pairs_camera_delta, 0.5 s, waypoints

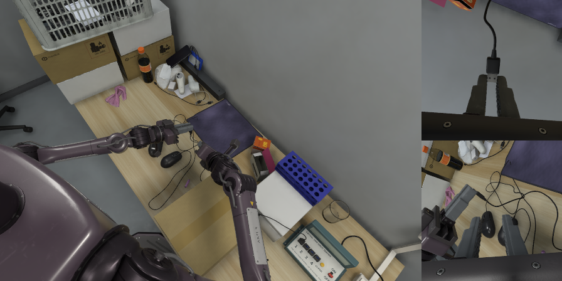R -25 23 927, -32 -35 88, 71 53 46, 26. L -89 -56 1013, 83 -23 51, -54 -53 65, 11. Base. Camera 1080, 3 -52 -85

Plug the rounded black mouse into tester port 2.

R: position x=+0 y=+1 z=+0 | L: position x=+5 y=+5 z=-3 rotation rx=-11.6 ry=-1.4 rz=-0.2 grip=-11 | base forward=+0 left=-1 turn_left=+0.0
